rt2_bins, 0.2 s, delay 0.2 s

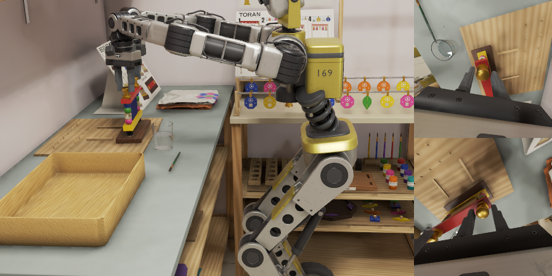R 569 -105 191, 0 0 -100, -27 -96 0, 37. L 558 56 191, 0 0 -100, 91 -42 0, 37. Base. Camera 68 1805 591, 13 -94 -31, -99 -12 -4

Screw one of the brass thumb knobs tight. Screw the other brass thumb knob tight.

0 128 128 128 128 128 204 170 128 128 128 128 128 203 170 128 128 128
